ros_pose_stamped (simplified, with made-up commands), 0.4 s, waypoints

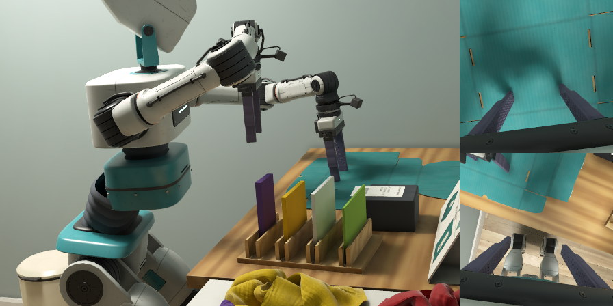R 328 10 181, 1 0 -100, -1 -100 0, 111. L 541 192 16, 11 -2 -99, -20 -98 0, 100. Base. Camera 558 -1783 552, -16 96 -23, 99 14 -8
right_pose: {position: {x: 0.3284, y: 0.0102, z: 0.1807}, orientation: {x: 1.000, y: -0.005, z: 0.005, w: 0.001}}
right_gripper: {position: 0.1109}
left_pose: {position: {x: 0.5410, y: 0.1917, z: 0.0161}, orientation: {x: 0.993, y: -0.100, z: 0.056, w: 0.005}}
left_gripper: {position: 0.0997}
base: {forward: 0.0000, left: 0.0000, turn_left: 0.000}

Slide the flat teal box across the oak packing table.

right_pose: {position: {x: 0.4185, y: -0.0134, z: 0.1576}, orientation: {x: 0.999, y: -0.028, z: 0.017, w: 0.002}}
right_gripper: {position: 0.0416}
left_pose: {position: {x: 0.4905, y: 0.1993, z: 0.0083}, orientation: {x: 0.996, y: -0.074, z: 0.054, w: 0.000}}
left_gripper: {position: 0.1000}
base: {forward: 0.0001, left: 0.0000, turn_left: 0.000}
